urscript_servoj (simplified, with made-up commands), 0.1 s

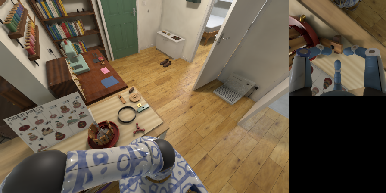R joints -76 49 -13 101 -9 41 -20, 295 367 96, 18 -26 -95, -5 96 -27, 34, tips 0 -25 133, 21 12 133, -22 12 133. Torso joints 594. Base. Camera 5 108 855, 55 -36 -75, -55 -83 0
servoj([-1.3300, 0.8470, -0.2266, 1.7684, -0.1586, 0.7160, -0.3521])
rq_move(194)
set_thumb([0.000, -0.025, 0.133])
set_index([0.021, 0.012, 0.133])
set_middle([-0.022, 0.012, 0.133])
set_torso([0.594])
set_base([0.000, 0.000, 0.0000])

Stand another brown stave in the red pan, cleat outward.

servoj([-1.4745, 0.9983, -0.2783, 1.5843, -0.2799, 0.9636, -0.3280])
set_index([0.021, 0.012, 0.132])
set_base([0.000, 0.000, 0.0001])
